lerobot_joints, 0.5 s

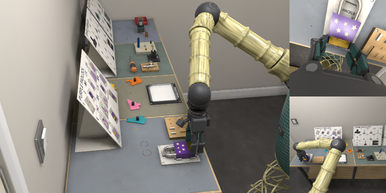R joints 120 19 72 115 -66 -71 76, 564 107 52, 0 2 -100, 20 -98 -2, 65. Torso joints 477. Base. Camera 679 1081 930, 7 -83 -56, -100 -8 -1
{"j1.pos": 120.1, "j2.pos": 18.9, "j3.pos": 71.7, "j4.pos": 114.7, "j5.pos": -66.1, "j6.pos": -71.1, "j7.pos": 75.8, "grip.pos": 58, "t1.pos": 477.4, "forward.pos": 0.0, "left.pos": 0.0, "turn_left.pos": 0.0}

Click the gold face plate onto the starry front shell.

{"j1.pos": 120.9, "j2.pos": 19.0, "j3.pos": 72.0, "j4.pos": 114.3, "j5.pos": -65.0, "j6.pos": -71.7, "j7.pos": 75.2, "grip.pos": 58, "t1.pos": 477.4, "forward.pos": 0.1, "left.pos": 0.1, "turn_left.pos": 0.0}
